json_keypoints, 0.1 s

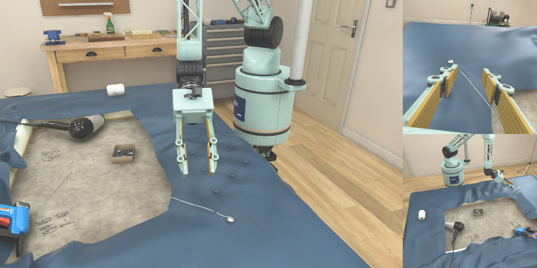R 543 604 921, 17 79 -59, 98 -21 0, 59. Base. Camera 765 1291 1375, -29 -85 -44, -95 32 -1
{"arm": {"points": [522.4, 509.3, 991.6, 504.6, 612.7, 921.1, 581.9, 595.9, 921.4]}, "base": [0.0, 0.0, 0.000]}

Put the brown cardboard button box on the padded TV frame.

{"arm": {"points": [542.6, 458.7, 995.2, 521.6, 561.7, 923.4, 604.8, 543.5, 923.4]}, "base": [-0.1, 0.2, 0.000]}
